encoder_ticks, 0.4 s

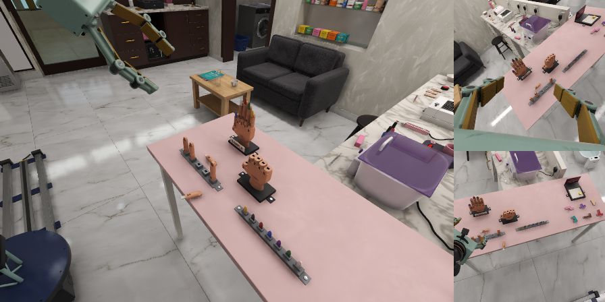R joints 26 28 123 -17 -13 -136, 784 -346 1199, 61 -23 -75, -68 -65 -35, 140. Torso joints 265. Camera 571 -895 1395, 49 58 -65, 79 -62 3
2345,2365,3453,1859,1903,505,140,265

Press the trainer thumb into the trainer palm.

2353,2427,3370,1683,1996,695,140,265
